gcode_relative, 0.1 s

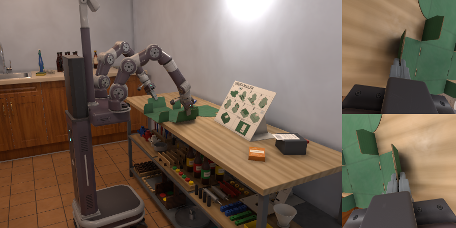R 504 -237 76, 37 38 -85, 0 -91 -41, 7. L 501 232 77, 38 -37 -85, 0 -92 39, 2. Base. Camera -478 -1796 602, 46 84 -28, 88 -48 -1

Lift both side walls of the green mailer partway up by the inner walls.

T1 G91 G1 X0.0 Y1.6 Z5.9 A-0.5 B0.0 C0.1 S0.0
T2 G91 G1 X-0.7 Y-1.5 Z5.7 A0.6 B0.1 C-0.1 S1.5
